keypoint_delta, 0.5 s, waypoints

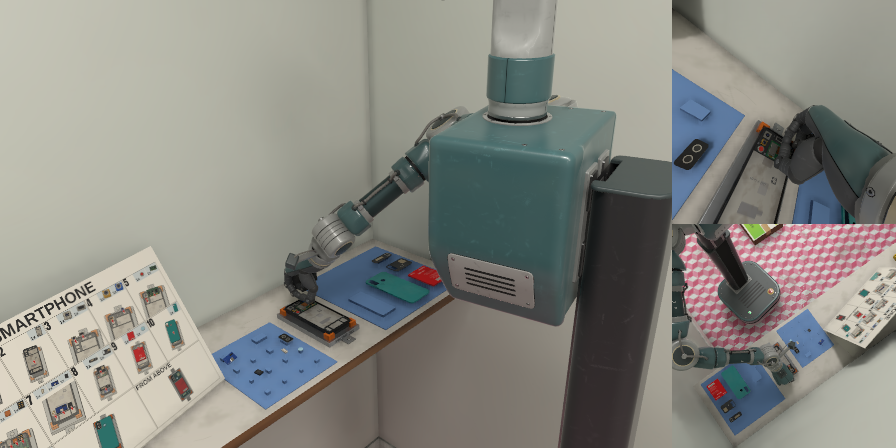R -115 746 1217, 1 100 0, -70 1 72, 0, tips 18 40 102, 20 53 102, 7 43 71, -10 40 63, -21 40 57. Base. Camera 1630, -2 41 91, 100 5 0

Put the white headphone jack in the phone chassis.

R474500375503501493494501507t498489505i497511506m499500504r500500503l500500503 B500500500
